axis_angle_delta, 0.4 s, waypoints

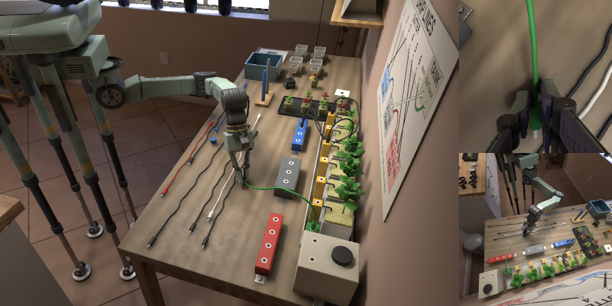R 691 -366 26, 8 -40 -91, -98 -20 0, 10. Base. Camera 610 -1104 724, 4 78 -63, 100 -6 -1

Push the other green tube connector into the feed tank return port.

position: -0.5 -3.4 6.3; rotation: 0.00 0.01 1.00 10.4; gripper: 0.0
base: 0.0 0.0 0.0
